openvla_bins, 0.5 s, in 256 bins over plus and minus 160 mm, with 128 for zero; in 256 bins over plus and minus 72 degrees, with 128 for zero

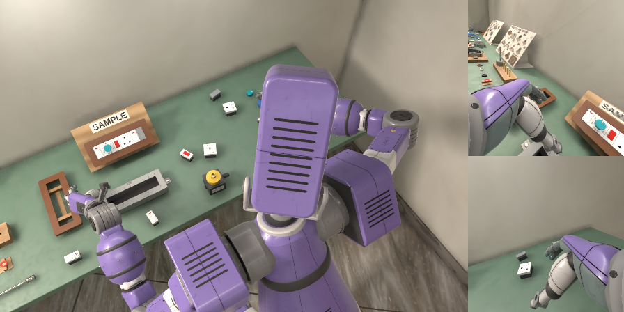R 96 -177 1412, -71 31 63, 4 -88 48, 85, tips 15 -3 124, 24 97 126, 6 97 125, -10 40 66. L -453 104 1217, -1 -29 96, 100 -5 0, 87, tips 15 5 125, 21 -98 126, 4 -98 126, -13 -99 122. Base. Camera 1210, -2 -53 -85

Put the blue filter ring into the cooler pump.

197 117 166 125 130 147 226 128 128 128 128 128 128 128 128 128 128 128 128 123 129 127 127 126 126 232 128 128 128 128 128 128 128 128 128 128 128 128 128 128 128
